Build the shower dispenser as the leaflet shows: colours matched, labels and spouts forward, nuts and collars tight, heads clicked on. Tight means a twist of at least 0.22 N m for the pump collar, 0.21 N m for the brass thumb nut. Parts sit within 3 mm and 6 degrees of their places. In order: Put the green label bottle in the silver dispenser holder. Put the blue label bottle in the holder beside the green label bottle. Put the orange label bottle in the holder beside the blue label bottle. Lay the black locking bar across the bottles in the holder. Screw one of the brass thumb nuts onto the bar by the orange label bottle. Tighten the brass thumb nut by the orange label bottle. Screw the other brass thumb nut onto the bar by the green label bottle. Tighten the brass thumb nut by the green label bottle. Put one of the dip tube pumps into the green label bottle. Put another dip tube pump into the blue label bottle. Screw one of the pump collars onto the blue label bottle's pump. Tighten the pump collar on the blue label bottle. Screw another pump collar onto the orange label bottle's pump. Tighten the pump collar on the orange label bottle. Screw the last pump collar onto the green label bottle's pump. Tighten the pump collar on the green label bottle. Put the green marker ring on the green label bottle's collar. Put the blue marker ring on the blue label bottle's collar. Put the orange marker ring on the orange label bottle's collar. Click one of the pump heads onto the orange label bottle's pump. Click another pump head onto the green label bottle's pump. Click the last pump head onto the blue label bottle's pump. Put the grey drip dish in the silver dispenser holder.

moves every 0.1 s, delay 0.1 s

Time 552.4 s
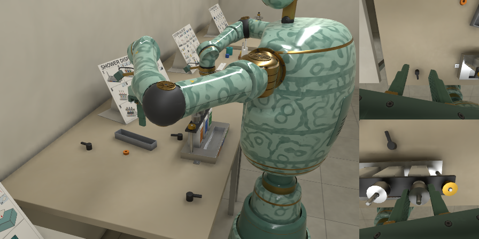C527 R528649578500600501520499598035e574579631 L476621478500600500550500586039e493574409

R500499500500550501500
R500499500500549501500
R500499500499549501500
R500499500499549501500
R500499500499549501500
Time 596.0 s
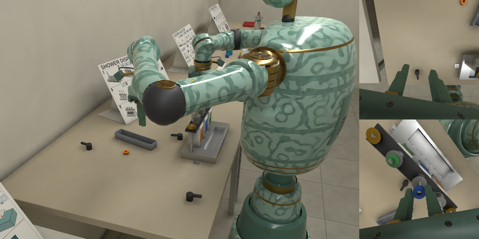C527 R522638560500600500567500426023e562590620 L476621478500600500550500586039e493574409

R500506500
R500506500
R501505500
R501505500
R500505500
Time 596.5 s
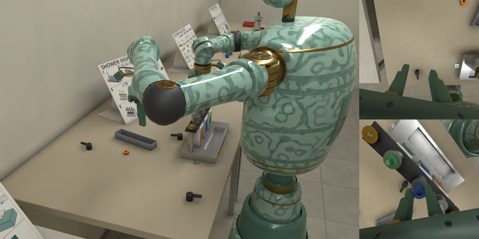C527 R522641560500600500568500426023e562592619 L476621478500600500550500586039e493574409

R500505500
R500505500
R500505500
R500505500
R501505500
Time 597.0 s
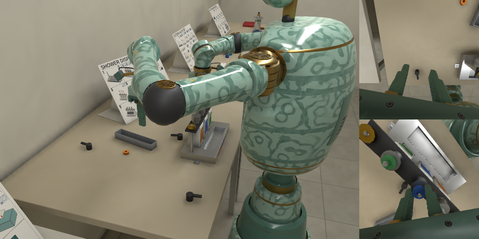C527 R522644560500600500568500426023e563594619 L476621478500600500550500586039e493574409

R501505500
hold
R500501500
R500500500
hold
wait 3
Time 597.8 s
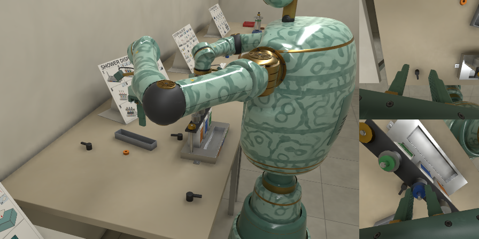C527 R522646560500600500568500426023e563595619 L476621478500600500550500586039e493574409

hold
R500500500500500500514
hold
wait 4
R501486500 L494500512500501500500
R503474502500499500500 L487503526500502500507
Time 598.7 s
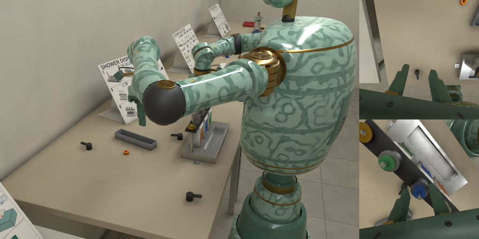C527 R522646560500600500568500426037e563595619 L476621478500600500550500586039e493574409

R510471516500495500500 L481510538500503500500
R520474531500490500500 L478518545500505500500
R527479540500487500500 L477524548500506500500
R530484544500484500500 L478529547501506501500
R530487546501482499500 L479535543501506501500
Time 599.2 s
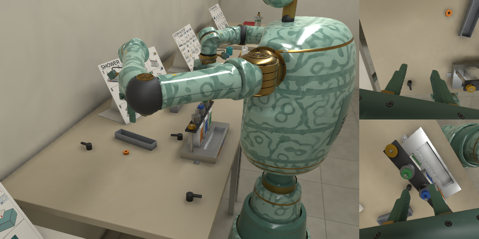C527 R529633571499600500576500435037e572585629 L465628498501600499557500582046e481576428

R531488546501481499500 L481540538501506501500
R531488547501481499500 L483545534501506501500
R531488547501480500500 L484548532501507501500
R531488547501480500500 L485549531501507501500
R531488546501481499500 L485549529501506502500e503526537
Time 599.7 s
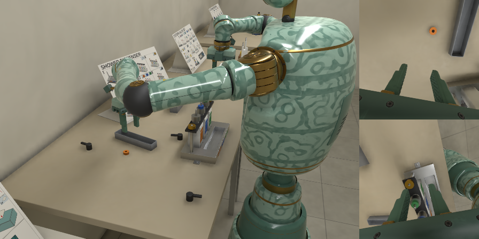C527 R545626596499600500594501465037e602577641 L454650518501600499566500575046e476590450

R530488546501483499500 L485550528501505502500
R529491545501485499500 L486549527501505501500
R524496538501488499500 L490542521501504501500
R519502528500492499500 L493533513501503502500
R510502515500496500500 L496519506
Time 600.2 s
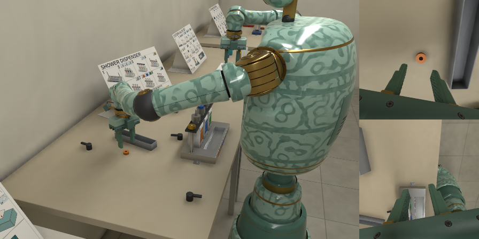C527 R560621619500600500600500494037e629573640 L447675532501600499573500568046e479603471

R504501504501498500500
hold
hold
hold
hold
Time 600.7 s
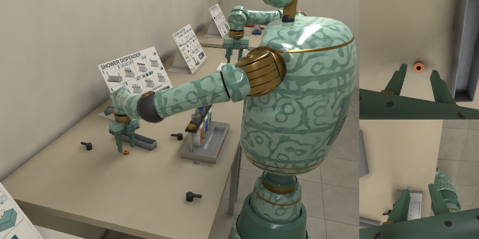C527 R563622623500600500600500498037e633573640 L446680534500600500574500567046e481606474

R500499500 L499500500
L498502500
L498503500
L500504500
L500504500
L500504500
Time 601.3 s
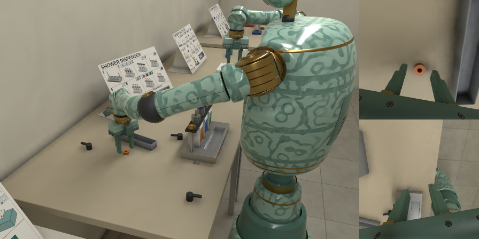C527 R563622623500600500600500498037e633573640 L445681534500600500574500568046e481606474

L500504500
L501504500
L501504500
L500504499
L500503499
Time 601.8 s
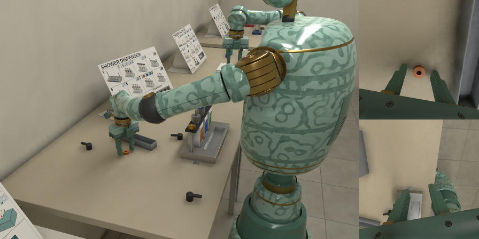C527 R563622623500600500600500498037e633573640 L445684534500600500574500567046e482608475

hold
hold
hold
L500500500500500500460
L500500500500500500460
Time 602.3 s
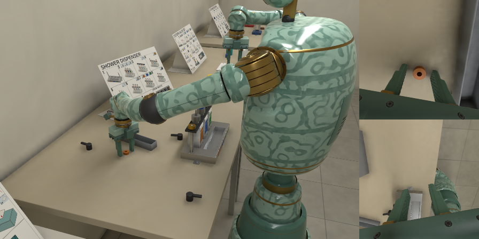C527 R563622623500600500600500498037e633573640 L445684534500600500574500568044e482608476

L501500500500500500471
hold
L500499500
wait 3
L506488500500501500500
L513476501500504500500
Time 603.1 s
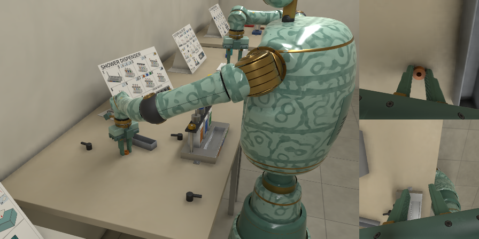C527 R563622623500600500600500498037e633573640 L445685534500600500574500568023e482608476

L526468501500507500500
L538466502500511499500e491484480
L545466503500513499500e492483485
L547467503499515499500
L548467503499516499500
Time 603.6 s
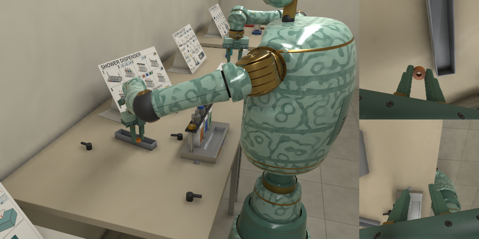C527 R563622623500600500600500498037e633573640 L461669536499600501583500556023e478601466

L549467504499516499500
L548467504499516499500
L549467503499516499500
L549467503500513499500
L548468504500508499500
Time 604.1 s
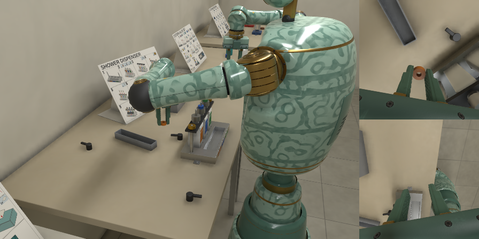C527 R563622623500600500600500498037e633573640 L486652538499600500596501529023e476593467

L548468504
L547470503
L539478502
L529487502
L518494501
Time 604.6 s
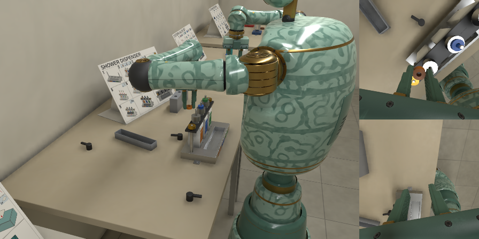C527 R563622623500600500600500498037e633573640 L510636540500600501598500522023e476581477

L510498500
L505499500
hold
hold
L500500500
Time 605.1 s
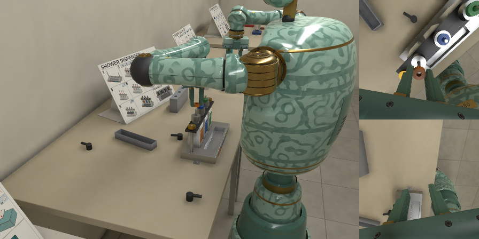C527 R563622623500600500600500498037e633573640 L516635541500600500598500522023e476579480

hold
L500501500
L500503501
L500504501
L500505500
L500505499
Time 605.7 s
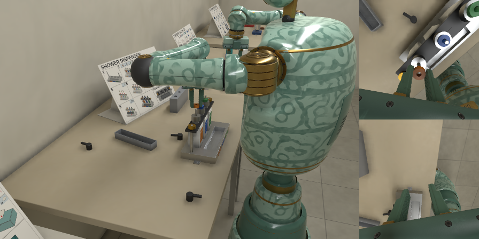C527 R563622623500600500600500498037e633573640 L515636541500600500598500522023e476580481

L500505499
L500505500
L500505500
L501505500
L500505500
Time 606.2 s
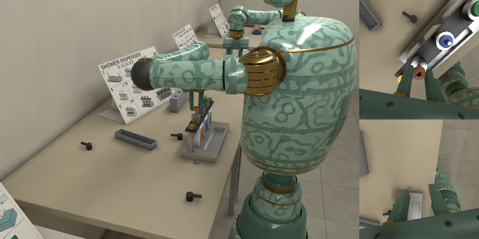C527 R563622623500600500600500498037e633573640 L515639541500600500598500522023e477583480

L500505500
L500505499
L501505499
L500505499
L500505500
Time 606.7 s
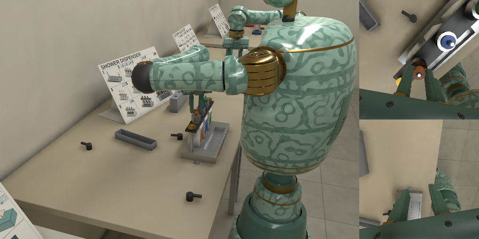C527 R563622623500600500600500498037e633573640 L515642541500600500598500522023e477585480

L500505500
L501505500
L500505500
L500503500
hold
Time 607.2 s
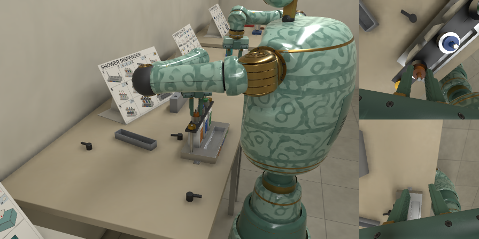C527 R563622623500600500600500498037e633573640 L515645541500600500598500522023e477587480

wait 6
L500500499500500500514
hold
hold
hold
L501499500
hold
hold
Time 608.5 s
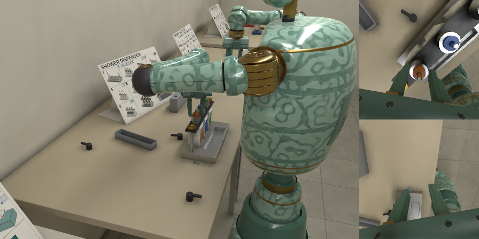C527 R563622623500600500600500498037e633573640 L515645541500600500598500522037e477587480

L500490500
L500480499
L502475493
L504476486
L505489485
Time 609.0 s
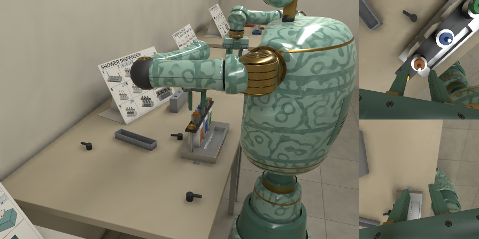C527 R563622623500600500600500498037e633573640 L516637539500600501598500522037e476582480

L504503487
L503506492
hold
hold
B499500500
B491502500
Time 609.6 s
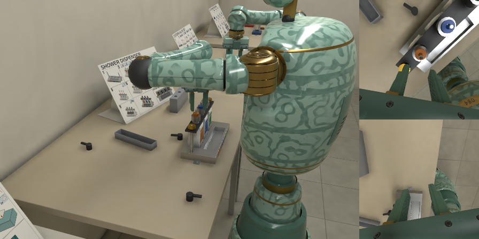C527 R563622623500600500600500498037e633573640 L517637535500600500598500522037e475580476

B478505500
B464507500
B453509500
B447511499
B448511499
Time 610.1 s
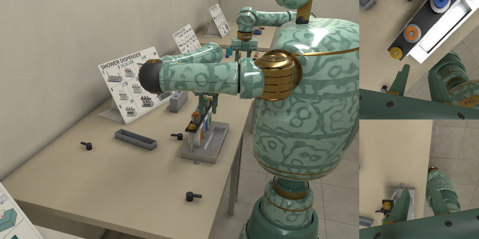C527 R573622613500600500600500498037e644573630 L528637525500600500598500522037e486580466

B454510500
B465507500
B480504500
hold
hold
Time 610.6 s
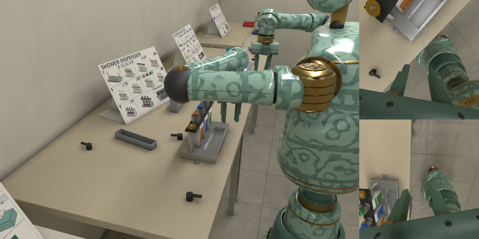C527 R590621598499600500600501498037e659573615 L544636510500600501598500522037e502580452

hold
hold
hold
hold
hold
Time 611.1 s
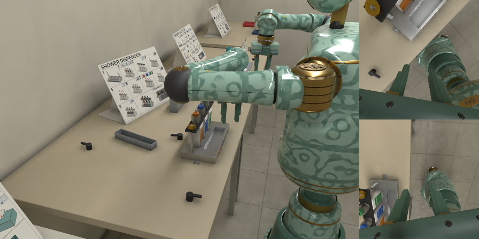C527 R589622598500600500600500498037e659573615 L544637510500600500598500522037e502580452

hold
hold
L499502489500487500500
L496504480500473500511
L495507477500467500500
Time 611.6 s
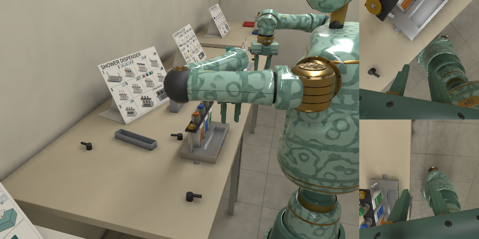C527 R589622599500600500600500498037e659573615 L544637509500600500596500529037e501579450

L496510478500467500500
L497510480499467500500
L497510481499466500500
L496510482500466500500
L496510483500467500500
